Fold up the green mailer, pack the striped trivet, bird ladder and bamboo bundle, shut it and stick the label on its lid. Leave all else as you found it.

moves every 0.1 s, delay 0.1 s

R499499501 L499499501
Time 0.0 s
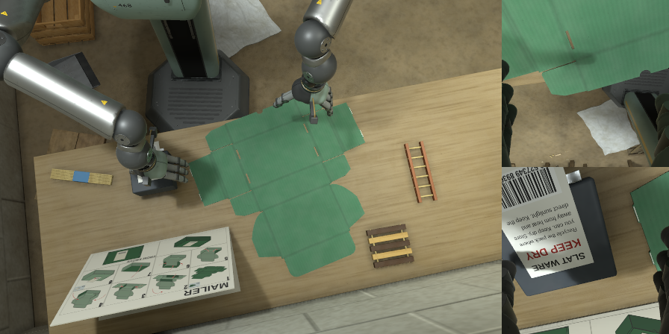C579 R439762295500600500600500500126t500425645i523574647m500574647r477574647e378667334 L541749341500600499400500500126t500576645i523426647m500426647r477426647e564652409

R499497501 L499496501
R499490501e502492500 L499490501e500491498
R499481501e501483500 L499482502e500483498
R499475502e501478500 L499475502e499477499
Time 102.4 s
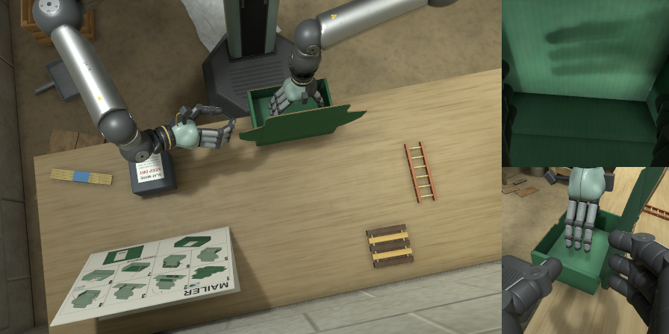C579 R487731323587530539546479414042t500469645i523529646m500529646r477529646e396688369 L538767345502598479598502520126t500576645i523426647m500426647r477426647e600666379

R510488489519517486500
R509489490517516488500
R507490492514513490500
R506492495510510492500
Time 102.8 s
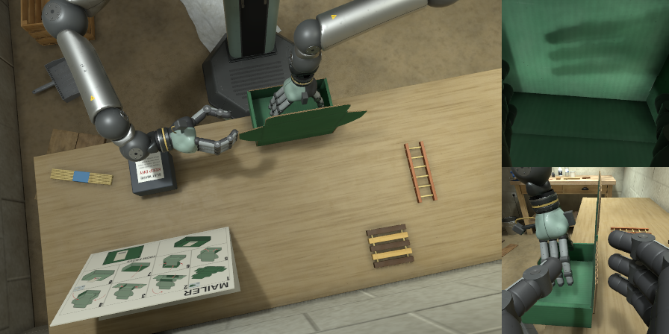C579 R490726317597506524524497403042t500469645i523529646m500529646r477529646e391705378 L538767345502598479598502520126t500576645i523426647m500426647r477426647e600666379

R504496498505506495500
R502498500502502498500
hold
hold
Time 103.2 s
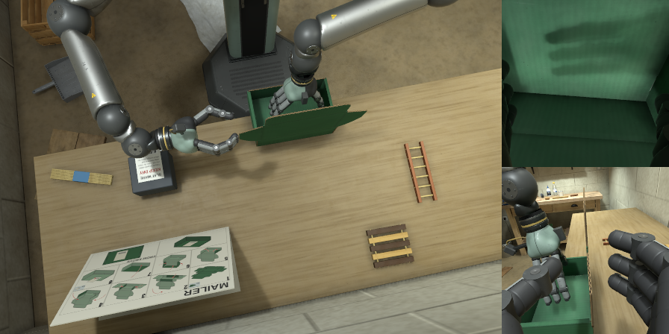C579 R491725316598500519519501402042t500469645i523529646m500529646r477529646e390709380 L538767345502598479598502520126t500576645i523426647m500426647r477426647e600666379

hold
hold
R502498503
L501499502
hold
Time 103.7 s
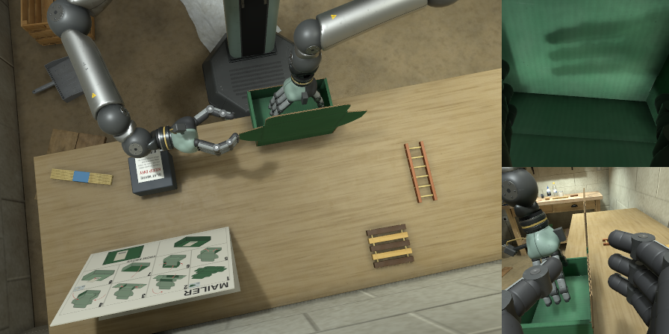C579 R491724316598500519519501402042t500469645i523529646m500529646r477529646e390709381 L538767346502598479598502520126t500576645i523426647m500426647r477426647e600666379

hold
L501507501
Rt500504500i500497500m500496500r500496500 L501517501e497509497
Ri500496500m500495500 L501523501500501500500
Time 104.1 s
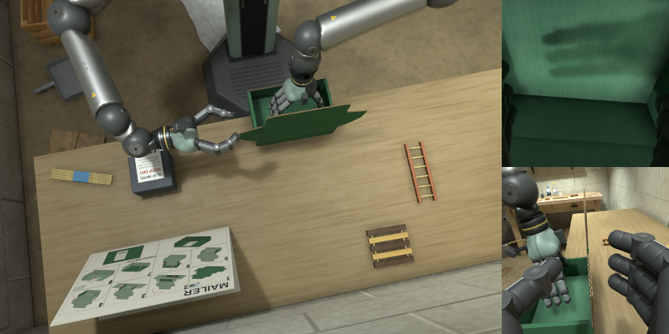C579 R491725317598500519519501402041t500470645i523528646m500528646r477528646e390709381 L538771346502598479598502520126t500576645i523426647m500426647r477426647e599668378

Rt500504500r500495500 L501523501
Rt500504500i500496500m500495500r500496500 L501520502
Rt500504500i500496500r500496500 L500515502
Rt500501500i500501500m500500501r500501500 L501513501
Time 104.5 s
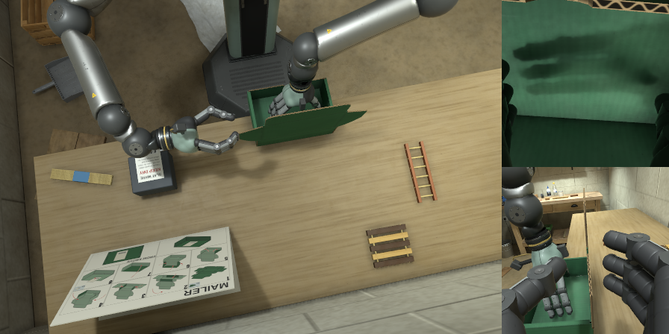C579 R491725316598500519519501402030t500475645i523524646m500522646r477523646e390709381 L538780346502598479598502519126t500576645i523426647m500426647r477426647e598674377

Rt500506498i500497499m500497499r500497499 L501512501
Rt500501500i500499500m500499500r500499500 L501510501
Rt500502500i500499500m500498499r500499500 L500506501
Rt500508498i500497500m500495499r500496499 L501505502i500501500
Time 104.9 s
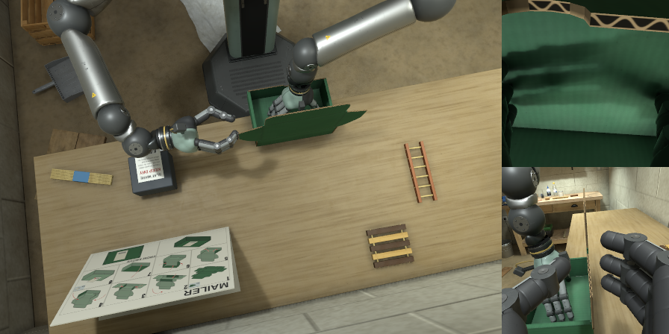C579 R491724317598500519519501402026t500477644i523522646m500521646r477521646e390709381 L538784345502598479598503519126t500576645i523425646m500426647r477426647e599677377

Rt500515495i500493498m500492498r500493498
Rt500499501i500499501m500501501r500500501
Li500503501
hold
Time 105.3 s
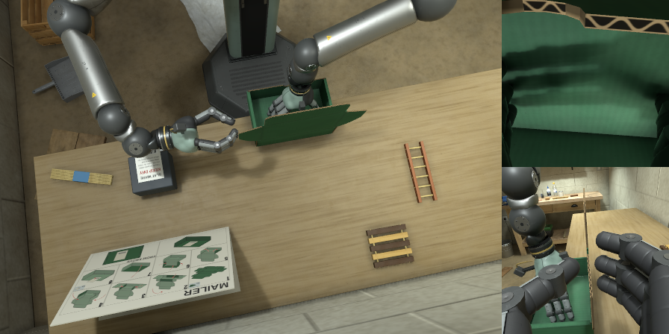C579 R491725317598500519519501402019t500482643i523520646m500519646r477519646e390709380 L538784345501598479598503519126t500576645i523424646m500426647r477426647e599677377

hold
R508499503m500501500r500501500 L501506501
R516499504 L501509501499500500500i500504502
R524499506
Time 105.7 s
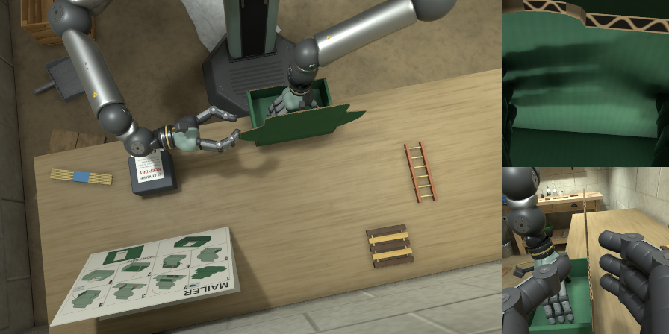C579 R495724318598500519519501402025t500478645i523521647m500521647r477521647e391710380 L538784345500598478598504519126t500577644i523426646m500426647r477426647e599677377

R528500506500501500500 L502509501500500499500
R529501505 Lt500498501
R526501505
R525501505 Lt500497501
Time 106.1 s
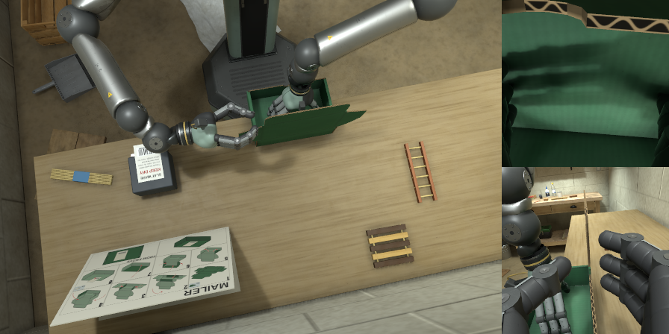C579 R506725320598500518518501402025t500478645i523521647m500521647r477521647e395714378 L538784345500598479598504519126t500577644i523425646m500426647r477426647e599677377

R524501504
R520500504 Li500504502
R515500503 Lt500496501
R508500502
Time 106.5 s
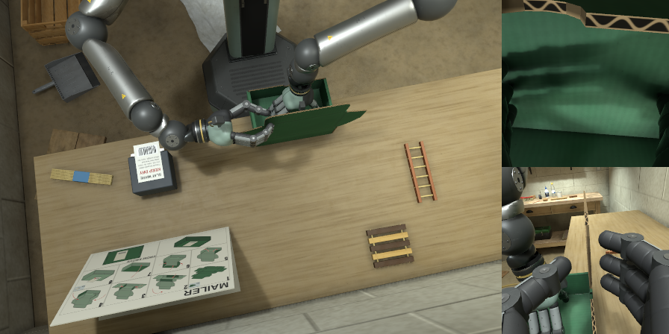C579 R514725322598500518518501402025t500478645i523521647m500521647r477521647e399717376 L538784345500598479598504519126t500577644i523425646m500426647r477426647e599677377

R503500501 Lt500496502
R501499500 Li500505502
Lt500495502
Lt500495502
Li500505502
R501500499
Lt500494503
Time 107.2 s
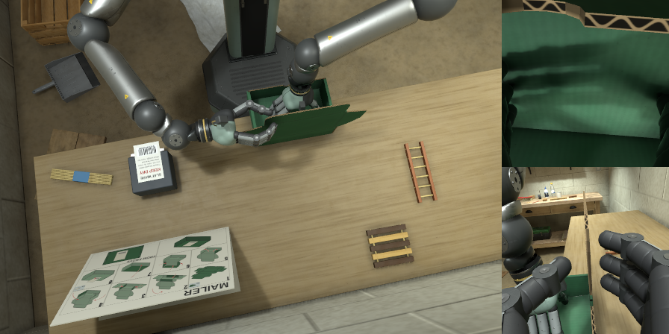C579 R515725322598500518518501402025t500478645i523521647m500521647r477521647e399717376 L538784345500598479598504519126t500577644i523425646m500426647r477426647e599677377

Li500506502
R500500500
hold
Lt500493503i500506503
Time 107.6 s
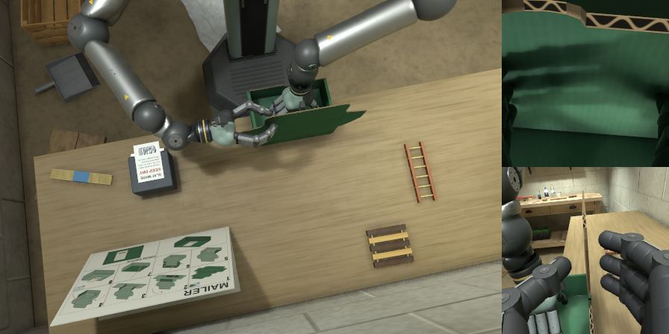C579 R514726321598500518518501402025t500478645i523521647m500521647r477521647e399717376 L538784345501598479598503519126t500577644i523425646m500426647r477426647e599677377

R501500499496500500500t500503500i500496500m500496500r500496500
R502500496490500499500t500505500i500495500m500495500r500495500 Li500507503
R503501492484500497500i500494500m500495500r500495500
R503502489477500496500t500501500i500499500m500499500r500499500 Lt500493503
